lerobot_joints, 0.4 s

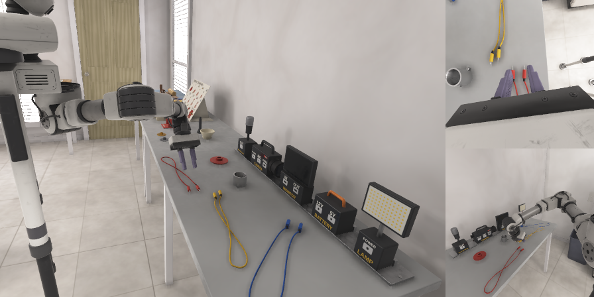R joints 71 107 -99 124 -98 102 149, 621 -191 104, -6 -55 -83, -99 13 -1, 31. Torso joints 686. Base. Camera 142 -1022 540, 57 74 -35, 81 -59 7
{"j1.pos": 70.5, "j2.pos": 106.8, "j3.pos": -98.7, "j4.pos": 123.8, "j5.pos": -98.4, "j6.pos": 102.4, "j7.pos": 149.0, "grip.pos": 28, "t1.pos": 686.3, "forward.pos": 0.0, "left.pos": 0.0, "turn_left.pos": 0.0}

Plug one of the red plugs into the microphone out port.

{"j1.pos": 63.3, "j2.pos": 105.6, "j3.pos": -104.9, "j4.pos": 118.7, "j5.pos": -94.0, "j6.pos": 101.4, "j7.pos": 162.5, "grip.pos": 28, "t1.pos": 685.8, "forward.pos": 0.1, "left.pos": -0.1, "turn_left.pos": 0.0}
